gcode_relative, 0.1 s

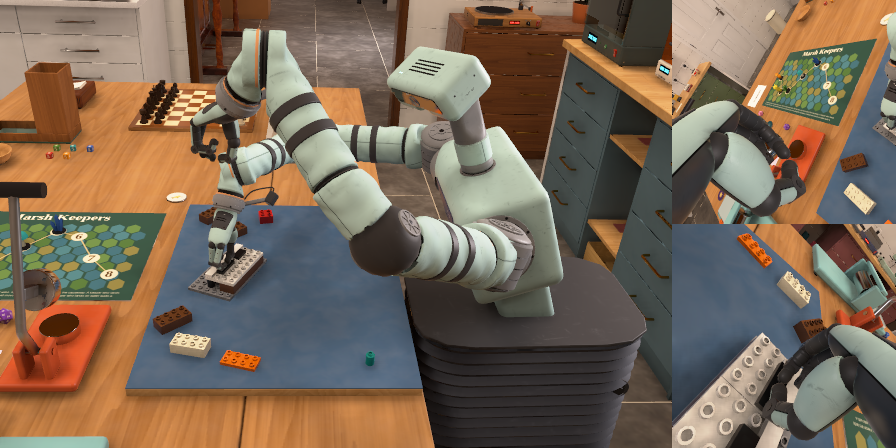R 614 19 55, 0 0 -100, 37 93 0, 0, tips 15 31 90, 16 47 90, 5 36 62. L 586 204 369, 0 0 -100, -90 44 0, 0, tips 15 -30 90, 15 -48 92, 5 -37 62. Base. Camera 442 1098 775, -4 -87 -50, -100 3 3

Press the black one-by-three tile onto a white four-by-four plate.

T1 G91 G1 X0.2 Y-0.8 Z-1.3
